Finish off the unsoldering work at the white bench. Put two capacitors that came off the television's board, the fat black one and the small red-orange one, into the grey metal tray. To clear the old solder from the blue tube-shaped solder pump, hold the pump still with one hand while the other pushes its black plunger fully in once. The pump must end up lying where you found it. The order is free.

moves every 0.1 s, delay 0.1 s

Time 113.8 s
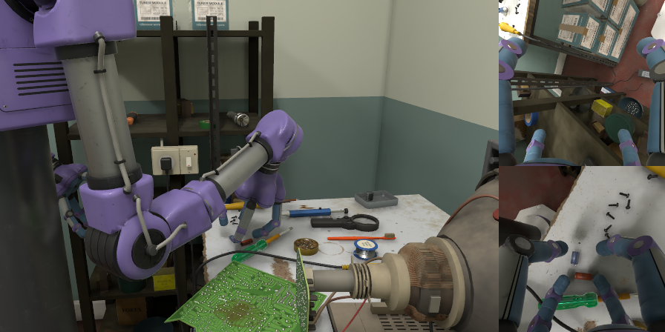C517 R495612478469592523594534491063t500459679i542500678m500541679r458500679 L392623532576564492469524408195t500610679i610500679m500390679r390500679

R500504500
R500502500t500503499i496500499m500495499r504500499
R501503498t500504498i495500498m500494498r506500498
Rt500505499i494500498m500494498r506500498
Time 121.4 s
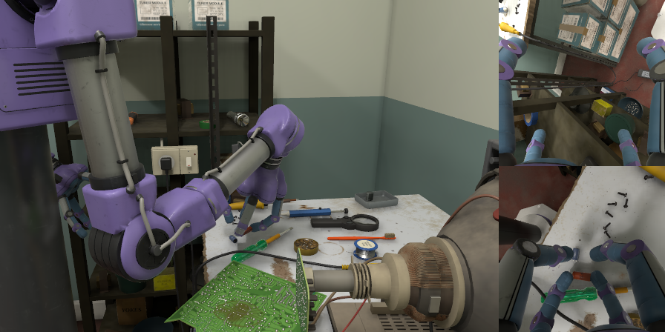C517 R497607477469592524594534490041t500469677i530500676m502530677r468498677 L392623532577564491469524408195t500610679i610500679m500390679r390500679

R521482517504507498500
R531477525506510497500
R539474530507512496500
R542474532508512495500
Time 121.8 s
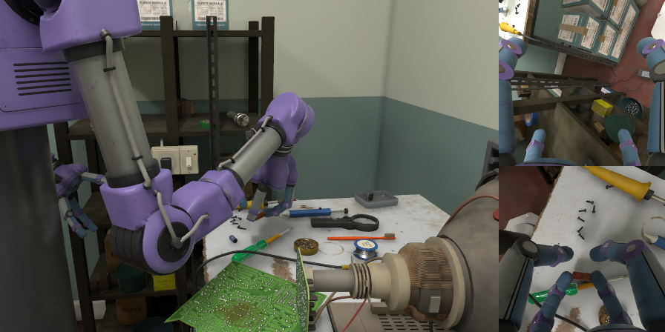C517 R509598487477591534593531480041t500469677i530500676m502530677r468498677 L392623532577564492469525408195t500610679i610500679m500390679r390500679

R544475533508512494500
R546478532508513494500
R548481531508513494500
R549485531507513494500
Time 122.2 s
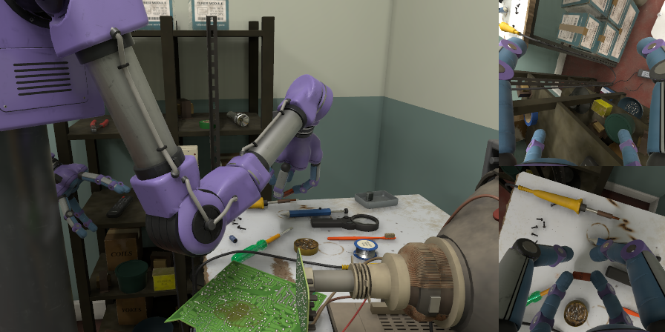C517 R526590499489589545591527469041t500469677i530500676m502530677r468498677 L392623532576564492469524408195t500610679i610500679m500390679r390500679

R550490531506513495500
R551495531506513495500
R552500530505513495500
R552505531504513495500
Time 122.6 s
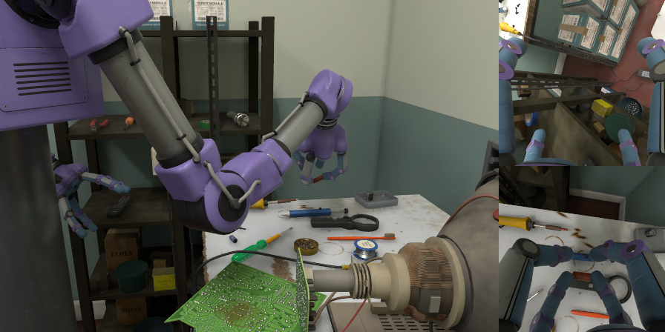C517 R551586514504585553585525453041t500469677i530500676m502530677r468498677 L392623532576564492469525408195t500610679i610500679m500390679r390500679

R551510531503513496500
R551514530503513496500
R550517529503514496500
R549519528503514496500
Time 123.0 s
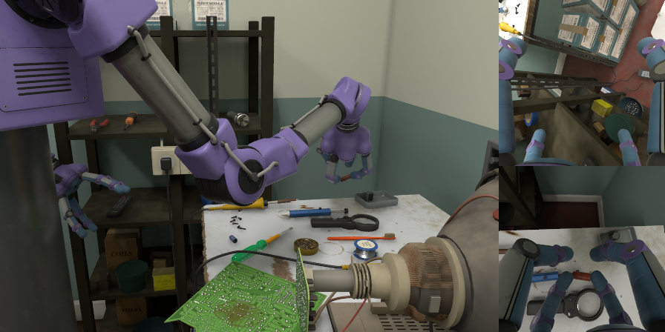C517 R573591527516583554576524439041t500469677i530500676m502530677r468498677 L392623532576564492469525408195t500610679i610500679m500390679r390500679

R549519527503514495500
R549518525504514494500
R546515521505513494500
R542512516505512494500
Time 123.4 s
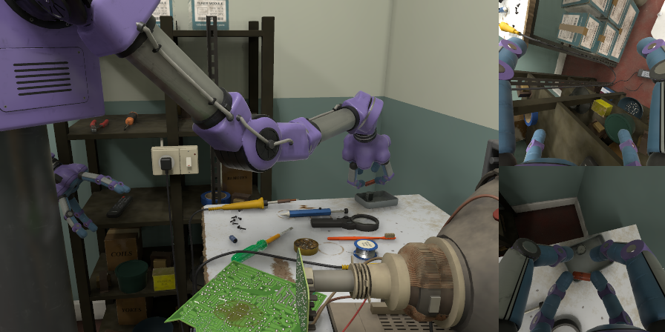C517 R594598537531579553564524427041t500469677i530500676m502530677r468498677 L392623532576564492469525408195t500610679i610500679m500390679r390500679

R532509510504510494500
R519507505503506495500
R508505502
hold
